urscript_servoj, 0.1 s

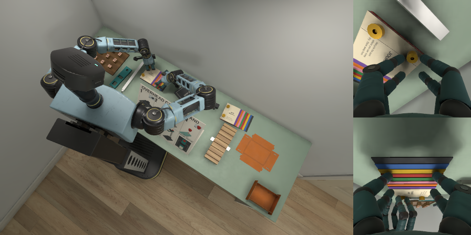R joints 73 43 -114 95 -84 25 54, 454 -74 790, 13 56 -82, -98 22 0, 69, tips 18 -42 131, 19 43 131, -19 44 131, -19 -44 131. L joints 75 11 -106 63 -95 63 82, 525 32 798, 4 -7 -100, 89 45 1, 26, tips 19 21 131, 19 -21 131, -19 -21 131, -19 21 131. Torso joints 727. Base. Camera -109 -419 2009, 27 12 -95, 35 -94 -2
servoj([1.2809, 0.7436, -1.9819, 1.6579, -1.4721, 0.4371, 0.9442]) # right
rq_move(97) # right
set_thumb([0.018, -0.042, 0.131]) # right
set_index([0.019, 0.043, 0.131]) # right
set_middle([-0.019, 0.044, 0.131]) # right
set_ring([-0.019, -0.044, 0.131]) # right
servoj([1.3160, 0.1869, -1.8479, 1.1006, -1.6535, 1.0933, 1.4343]) # left
rq_move(196) # left
set_thumb([0.019, 0.021, 0.131]) # left
set_index([0.019, -0.021, 0.131]) # left
set_middle([-0.019, -0.021, 0.131]) # left
set_ring([-0.019, 0.021, 0.131]) # left
set_torso([0.727])
set_base([0.000, 0.000, 0.0000])

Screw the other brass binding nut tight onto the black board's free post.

servoj([1.2635, 0.7365, -1.9761, 1.6387, -1.4526, 0.4362, 0.9149]) # right
rq_move(88) # right
set_thumb([0.019, -0.045, 0.132]) # right
set_index([0.019, 0.045, 0.131]) # right
set_middle([-0.019, 0.045, 0.131]) # right
set_ring([-0.019, -0.045, 0.131]) # right
servoj([1.3191, 0.1898, -1.8498, 1.1067, -1.7127, 1.1023, 2.1168]) # left
set_middle([-0.019, -0.020, 0.131]) # left
set_base([0.000, 0.000, 0.0001])
